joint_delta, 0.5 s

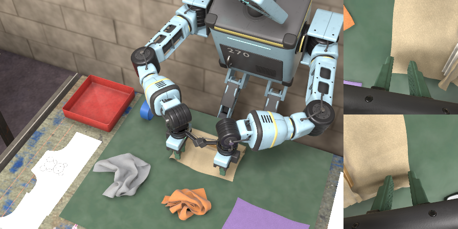R joints 109 18 -80 74 81 -95 -35, 588 -93 891, -2 0 -100, 100 -1 -2, 26. L joints 108 16 -78 74 79 -96 -35, 585 81 890, -1 0 -100, -100 0 1, 26. Torso joints 393. Base. Camera 1405 322 2158, -58 -31 -75, -44 90 -3

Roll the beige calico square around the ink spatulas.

R483488494484486517496500 L484495494487486517492500 B500500500
